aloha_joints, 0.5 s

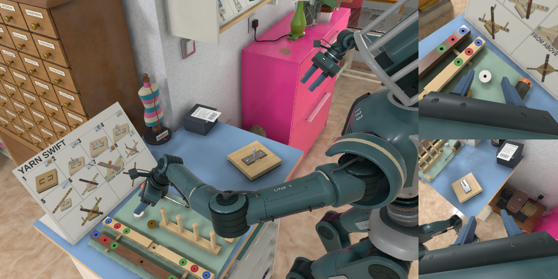R joints 68 86 -55 128 -75 62 -13, 401 -247 237, 38 52 -77, 81 -59 0, 55. L joints 85 58 -101 77 -125 59 71, 608 478 75, 47 36 -80, 60 -80 0, 60. Torso joints 364. Base. Camera -50 834 909, 52 -57 -64, -77 -64 -6
[1.483, 1.012, -1.755, 1.352, -2.187, 1.022, 1.246, 0.55, 1.188, 1.494, -0.957, 2.226, -1.303, 1.090, -0.226, 0.50, 0.364, 0.000, 0.000, 0.000]

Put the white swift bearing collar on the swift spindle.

[1.469, 1.002, -1.757, 1.332, -2.194, 1.026, 1.268, 0.55, 1.189, 1.493, -0.956, 2.226, -1.303, 1.090, -0.225, 0.50, 0.364, 0.000, 0.000, 0.000]
